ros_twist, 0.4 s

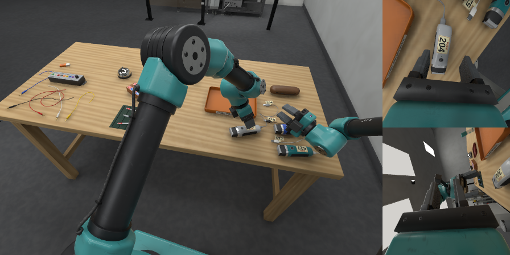R 695 -166 164, 55 83 9, -13 19 -97, 30. L 674 -35 96, 10 -44 -90, -87 -47 13, 64. Camera 44 23 718, 63 19 -76, 29 -96 0

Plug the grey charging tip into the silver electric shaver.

right_twist: {linear: {x: 0.000, y: 0.000, z: 0.000}, angular: {x: 0.00, y: 0.00, z: 0.00}}
right_gripper: {position: 0.030}
left_twist: {linear: {x: -0.101, y: 0.101, z: 0.123}, angular: {x: 0.00, y: 0.00, z: 0.00}}
left_gripper: {position: 0.064}
